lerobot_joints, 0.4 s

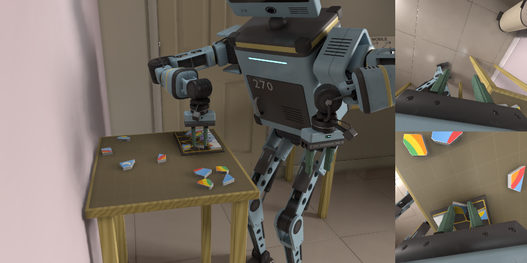R joints 103 34 -91 120 -105 88 32, 399 -111 51, 0 0 -100, 81 -59 0, 30. L joints -23 105 35 137 85 -72 -56, 340 338 94, 0 0 -100, 91 -41 0, 52. Torso joints 400. Base. Camera 1185 766 542, -62 -70 -35, -75 66 -1
{"right_j1.pos": 102.6, "right_j2.pos": 34.4, "right_j3.pos": -90.9, "right_j4.pos": 119.7, "right_j5.pos": -105.0, "right_j6.pos": 87.9, "right_j7.pos": 31.6, "right_grip.pos": 27, "left_j1.pos": -22.8, "left_j2.pos": 105.0, "left_j3.pos": 35.0, "left_j4.pos": 136.9, "left_j5.pos": 84.7, "left_j6.pos": -72.0, "left_j7.pos": -56.3, "left_grip.pos": 47, "t1.pos": 400.3, "forward.pos": 0.0, "left.pos": 0.0, "turn_left.pos": 0.0}

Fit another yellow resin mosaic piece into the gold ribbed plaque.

{"right_j1.pos": 103.9, "right_j2.pos": 39.8, "right_j3.pos": -92.6, "right_j4.pos": 117.1, "right_j5.pos": -104.2, "right_j6.pos": 84.6, "right_j7.pos": -6.3, "right_grip.pos": 23, "left_j1.pos": -22.8, "left_j2.pos": 105.0, "left_j3.pos": 35.0, "left_j4.pos": 136.9, "left_j5.pos": 84.7, "left_j6.pos": -72.1, "left_j7.pos": -56.3, "left_grip.pos": 47, "t1.pos": 400.2, "forward.pos": 0.0, "left.pos": 0.0, "turn_left.pos": 0.0}
